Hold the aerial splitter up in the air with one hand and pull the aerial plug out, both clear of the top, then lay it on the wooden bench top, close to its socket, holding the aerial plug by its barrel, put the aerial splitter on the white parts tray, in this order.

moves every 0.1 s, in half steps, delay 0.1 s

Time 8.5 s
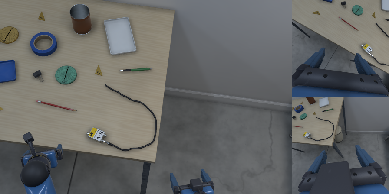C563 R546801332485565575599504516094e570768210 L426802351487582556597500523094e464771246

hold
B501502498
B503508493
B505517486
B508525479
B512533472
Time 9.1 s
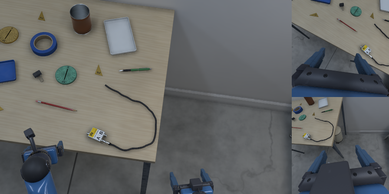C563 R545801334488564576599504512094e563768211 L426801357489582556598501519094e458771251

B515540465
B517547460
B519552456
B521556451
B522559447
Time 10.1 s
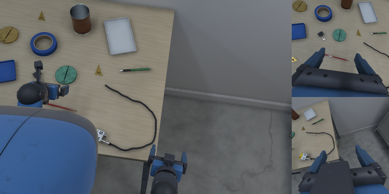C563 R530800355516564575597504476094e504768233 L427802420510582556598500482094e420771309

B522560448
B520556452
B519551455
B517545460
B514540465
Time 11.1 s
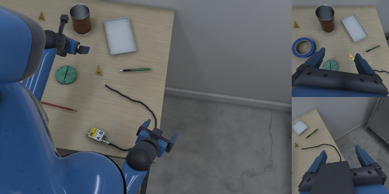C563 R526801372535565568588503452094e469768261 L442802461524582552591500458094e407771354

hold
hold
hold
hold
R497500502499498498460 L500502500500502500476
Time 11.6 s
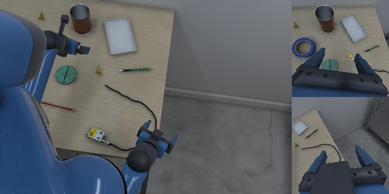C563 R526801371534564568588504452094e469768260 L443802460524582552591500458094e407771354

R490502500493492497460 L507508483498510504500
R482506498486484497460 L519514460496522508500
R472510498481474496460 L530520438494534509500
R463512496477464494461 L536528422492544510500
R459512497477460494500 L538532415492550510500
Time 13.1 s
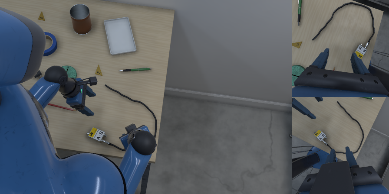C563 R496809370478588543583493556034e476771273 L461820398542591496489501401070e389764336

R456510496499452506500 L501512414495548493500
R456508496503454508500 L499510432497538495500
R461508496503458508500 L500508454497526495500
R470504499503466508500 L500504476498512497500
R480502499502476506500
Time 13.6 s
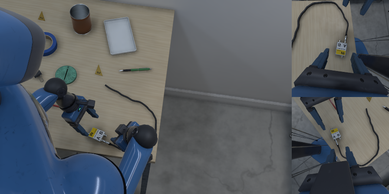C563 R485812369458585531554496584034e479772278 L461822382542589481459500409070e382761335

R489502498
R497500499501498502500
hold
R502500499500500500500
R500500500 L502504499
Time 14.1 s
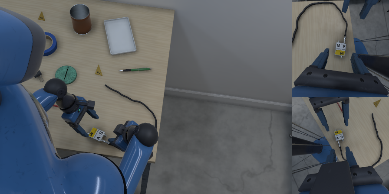C563 R484812369455584529549497587034e479772279 L461822382542589481460500409070e382761334

L503522498
L507542495499500498500
L513552494
L516552491499498498500
L516542491
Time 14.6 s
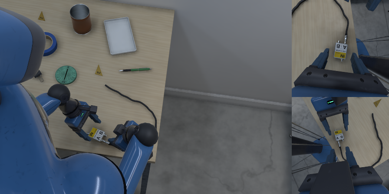C563 R484812369455585529549497587034e479772279 L463833381543588481460499408070e382763338

L513528494
L505512497
hold
L500500500
hold
L500500500500500500460
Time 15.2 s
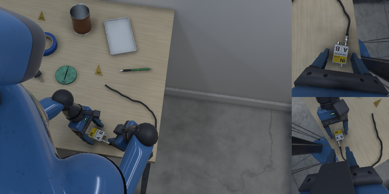C563 R484812369455585529549497587034e479772279 L465837380543588481460500408070e382763340

L500498500500500500460
L500498500500500500460
hold
L500500500500500500460
L500500500500500500490
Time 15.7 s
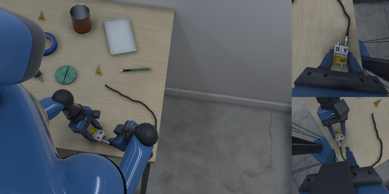C563 R484812369455585529549497587034e479772279 L465837380543588481460500408044e382763340

R498498501 L500496500500500500490
R490490502503494501500 L500478500500500500490
R480482506506490498500 L498456501501502497500
R478478508506490498500 L496434505501504494500
R480480506506490498500 L496420508499504491500
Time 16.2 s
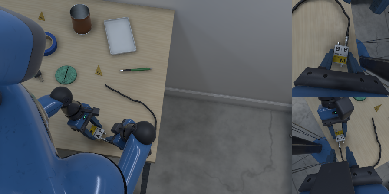C563 R481809370454584529545494589034e480772279 L465828380545587481459501409044e381762338

R488488504 L496430508499504491500
L496450508500504493500
L499474506
hold
hold
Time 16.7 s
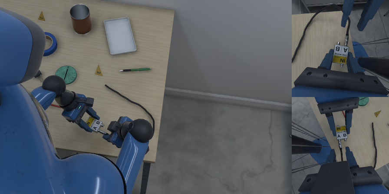C563 R479807370454584529542492590034e480772279 L464817382548585479457503410044e383762334

hold
R491514504
R482528510
R481532511
R481530511500502500500
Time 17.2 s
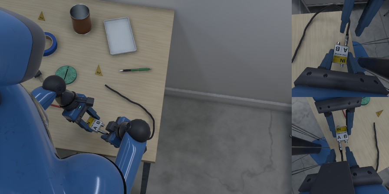C563 R476812372454584529542492590034e480772279 L464817382548585479457503410044e383762334

R485526510
R490520507
R495510503
hold
hold
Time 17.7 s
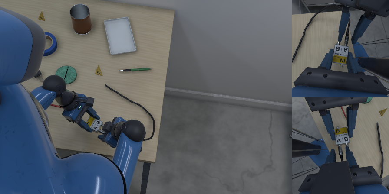C563 R474817374454584529543492590034e480772279 L464817382548585479457503410044e383762334

hold
R500500500500500500466
hold
hold
hold
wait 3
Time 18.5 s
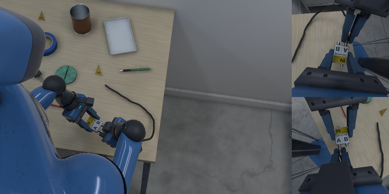C563 R474817374454584529543492590011e480772279 L464817382548585479457503410044e383762334

hold
R503498498
R508498494
R513498494
R516500491
R523500487
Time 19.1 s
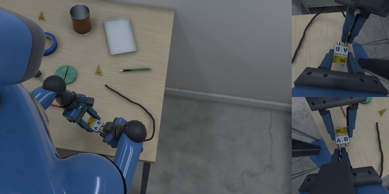C563 R475817373453583530543492590011e480772279 L465817382550584479457502410044e383762334

R527498483 L492500503501500502500
R527496486 L496498501
R526498489
R520498491
R509498496
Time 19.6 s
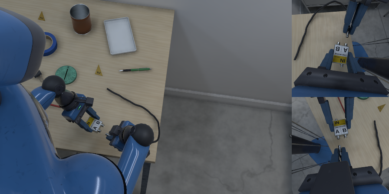C563 R482816370454584529543492590011e479772278 L464817382549585479457503410044e383761333

hold
hold
R491520508494498495500
R484544516488496489500
R478564520485496486500
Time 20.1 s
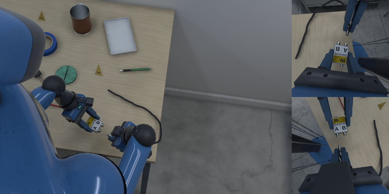C563 R481819371456586526542494591011e481772281 L464817382549585479457503410044e383761333

R477572523485496486500
R483562517488496489500
R491544508493498493500
R497530502
R499522498
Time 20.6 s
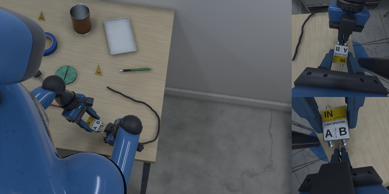C563 R477835375464592515539500592011e482772288 L464817382549585479457503410044e383761333

R501512497
hold
R500500500
hold
R500498500500500500519
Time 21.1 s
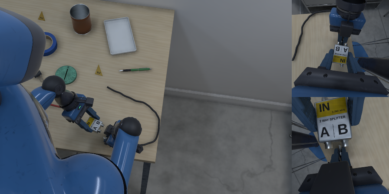C563 R477838375464592515539500592011e482772288 L464817382549585479457503410044e383761333

R500498500
hold
R500500500
hold
hold
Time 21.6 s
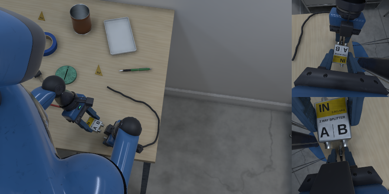C563 R477837375464592515539500592030e482772288 L464817382549585479457503410044e383761333

R500496500
R503476498
R509452496 L501500504
R515430494 L504500524501494502500
R519416492 L509500548501488504500
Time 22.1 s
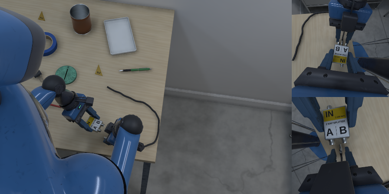C563 R478828374464592516539500592030e482772287 L464817384549585480459503409044e385762334

R516428491 L512502574499484506500
R511448495 L514504595499478506500
R507474500 L517506605500476507500
R501492502 L516506608500474507500
L516504608501474504500
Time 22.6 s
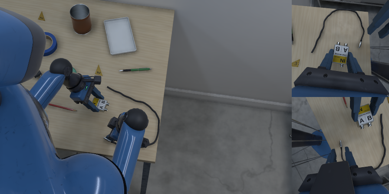C563 R481816373464592516539500592030e482772287 L468818409547587489478500402044e399769347

L515502606501474504500
L516502603501474504500
L517502605501474504500
L517502605502474503500
L517502605501474502500
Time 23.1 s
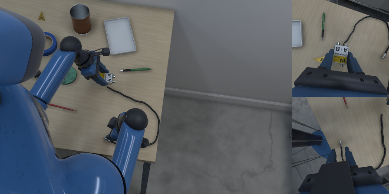C563 R481816373464592515539500592030e482772287 L473819438546589501502499400044e411772366

L515504606501474502500
L515502606501474502500
L515502606503474501500
L515502606503474501500
L517502605502474499500
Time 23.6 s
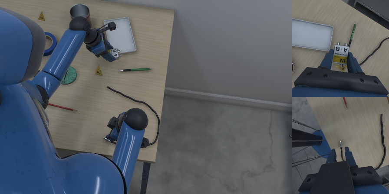C563 R481816373464592515539500592030e482772287 L477820468543589512527500404044e420769387

L517502605502476499500
L516502603503476498500
L514500597503476498500
L511500575502480499500
L508500550502486499500
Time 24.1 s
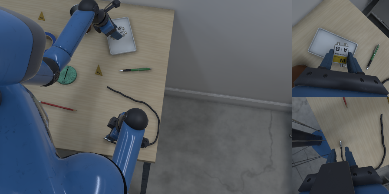C563 R481816373464592515539500592030e482772287 L481821494541589522547500412044e427760408

L504500524
L502498506502498499500
hold
hold
hold
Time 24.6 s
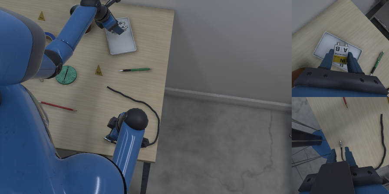C563 R481816373464592515539500592030e482772287 L482821498541588524550500413044e428758410

hold
L499516503500496500500
L502534506498492501500
L503546505498490501500
L502548506500490500500
L499540503
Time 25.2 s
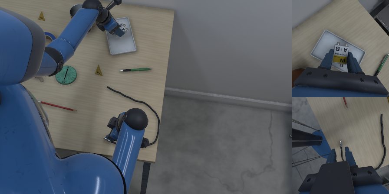C563 R481816373464592515539500592030e482772287 L482829499539589525554500416044e430756413

L501526502
L500520500500498500500
L499514498
L499506498
hold
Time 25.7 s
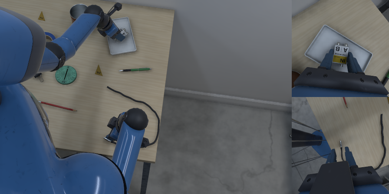C563 R481816373464592515539500592030e482772287 L483836499539588526556500417044e431755415

hold
L499504498498500501516
hold
hold
hold
hold
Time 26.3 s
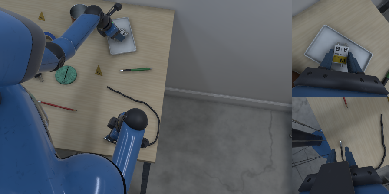C563 R481816373464592515539500592030e482772287 L482836499539588526556499417058e431755415

hold
L500494500
L495474496
L488450494
L483426490
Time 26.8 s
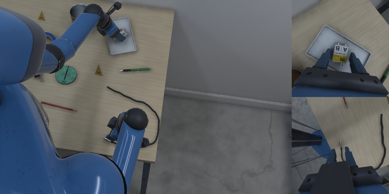C563 R481816373464592515539500592030e482772287 L481831498539589526556500417060e429757412

L481410486
L484422487500502500500
L490446492
L495474496
hold
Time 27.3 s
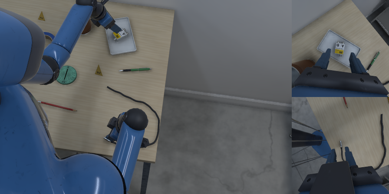C563 R481816373464592515539500592030e482772287 L477814496539588526556500417060e426761406

L500500500
hold
hold
hold
L502498499
hold
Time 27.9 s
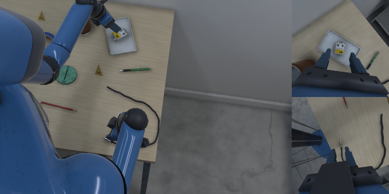C563 R481816373464592515539500592030e482772287 L477814496539589526556500417060e426761406

hold
hold
hold
hold
hold
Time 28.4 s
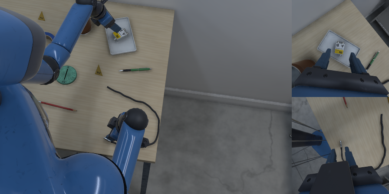C563 R481816373464592515539500592030e482772287 L478814496539589526556500417060e426761406

hold
hold
hold
hold
hold
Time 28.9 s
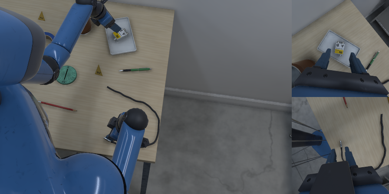C563 R481816373464592515539500592030e482772287 L478814496539588526556500417060e426761406

done
